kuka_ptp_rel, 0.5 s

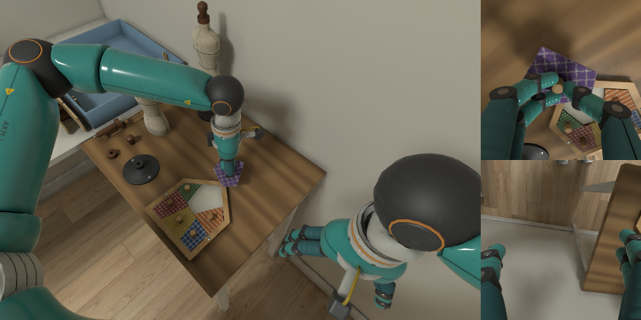R joints 134 72 -69 125 121 -96 -3, 364 -131 1006, 0 0 -100, 0 100 0, 126, tips 0 -75 146, 12 74 147, -12 74 147. L joints 126 66 -91 105 -77 79 -76, 509 154 868, 1 0 -100, -77 -64 0, 1, tips 0 10 145, 12 -11 146, -12 -7 146. Torso joints 362. Base. Camera 213 -56 1418, 49 29 -82, 53 -85 2

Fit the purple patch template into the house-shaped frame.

R: PTP_REL {A1 0.16, A2 0.04, A3 0.09, A4 -0.10, A5 0.12, A6 -0.14, A7 -0.04}
L: PTP_REL {A1 -0.77, A2 7.46, A3 2.21, A4 15.65, A5 -1.70, A6 -0.04, A7 -39.58}
L: GRIP(0.4)
SET_torso({t1 -1.1})
